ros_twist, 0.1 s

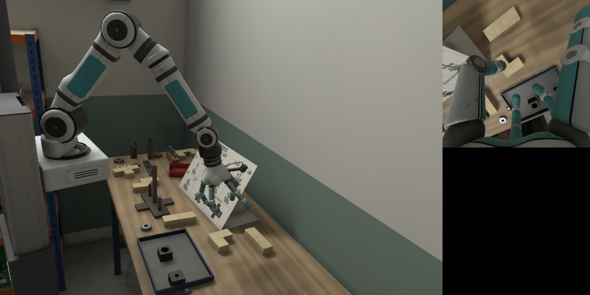R 477 -324 200, 20 -16 -97, -97 8 -22, 67, tips 0 -42 146, 113 -37 129, 24 33 146, -24 33 146, -113 -37 129. Base. Camera -177 -1129 797, 58 73 -35, 80 -60 7

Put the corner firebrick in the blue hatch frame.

twist: {linear: {x: 0.000, y: 0.000, z: -0.117}, angular: {x: 0.00, y: 0.00, z: 0.00}}
gripper: {position: 0.066}
thumb: {thumb_x: 0.000, thumb_y: 0.000, thumb_z: 0.000}
index: {index_x: 0.000, index_y: 0.000, index_z: 0.000}
middle: {middle_x: 0.000, middle_y: 0.000, middle_z: 0.000}
ring: {ring_x: 0.000, ring_y: 0.000, ring_z: 0.000}
little: {little_x: 0.000, little_y: 0.000, little_z: 0.000}
cmd_vel: {linear: {x: 0.000, y: 0.000}, angular: {z: 0.00}}
